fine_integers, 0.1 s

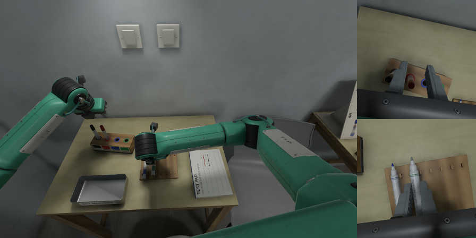R 511 17 804, 38 -5 -92, -14 -99 0, 13. L 677 217 936, 43 -6 -90, -13 -99 1, 30. Base. Head -11 46. Camera 135 -15 1415, 68 -14 -72, -20 -98 0
51105,1703,80404,30515,-2208,6032,1320,67707,21669,93579,30218,-2012,6908,3044,0,0,0,-2007,8003

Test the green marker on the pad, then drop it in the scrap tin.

51138,1697,81926,30513,-2218,6022,11,67698,21679,93584,30222,-2012,6905,3044,-6,0,5,-2011,8003
